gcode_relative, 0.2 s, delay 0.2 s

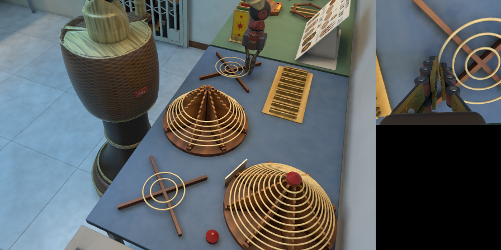R 379 480 42, 0 0 -100, -91 -40 0, 3. Base. Camera 987 -455 825, -50 46 -73, 67 74 0

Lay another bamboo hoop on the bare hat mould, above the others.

G91 G1 X8.6 Y-19.8 Z38.9 A-0.1 B0.2 C1.8 S0.0
